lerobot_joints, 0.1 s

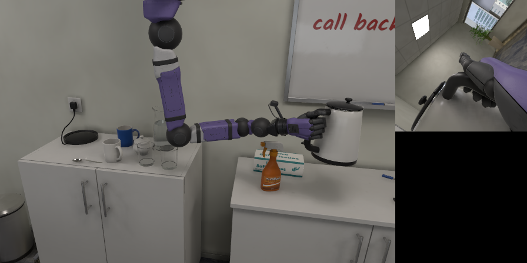R joints 117 1 102 39 2 85, -392 -411 301, -46 -86 20, -87 49 9, 0, tips 54 100 78, 21 41 80, 5 34 72, -11 31 67, -28 39 70. Torso joints 332. Base. Camera -927 518 607, 77 -54 -35, -57 -82 1
{"j1.pos": 116.6, "j2.pos": 0.5, "j3.pos": 102.3, "j4.pos": 38.6, "j5.pos": 2.4, "j6.pos": 85.0, "grip.pos": 0, "thumb_x.pos": 54.4, "thumb_y.pos": 100.0, "thumb_z.pos": 77.5, "index_x.pos": 21.3, "index_y.pos": 41.0, "index_z.pos": 80.3, "middle_x.pos": 4.6, "middle_y.pos": 33.8, "middle_z.pos": 72.4, "ring_x.pos": -10.8, "ring_y.pos": 31.2, "ring_z.pos": 67.4, "little_x.pos": -28.1, "little_y.pos": 39.0, "little_z.pos": 70.4, "t1.pos": 331.6, "forward.pos": 0.0, "left.pos": 0.0, "turn_left.pos": 0.0}

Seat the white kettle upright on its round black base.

{"j1.pos": 111.4, "j2.pos": 5.6, "j3.pos": 106.6, "j4.pos": 49.7, "j5.pos": -0.5, "j6.pos": 77.6, "grip.pos": 0, "thumb_x.pos": 54.3, "thumb_y.pos": 100.3, "thumb_z.pos": 77.4, "index_x.pos": 22.1, "index_y.pos": 40.6, "index_z.pos": 73.8, "middle_x.pos": 5.6, "middle_y.pos": 35.0, "middle_z.pos": 67.6, "ring_x.pos": -10.8, "ring_y.pos": 31.7, "ring_z.pos": 64.3, "little_x.pos": -28.2, "little_y.pos": 38.9, "little_z.pos": 69.1, "t1.pos": 332.1, "forward.pos": 0.0, "left.pos": 0.0, "turn_left.pos": 0.0}
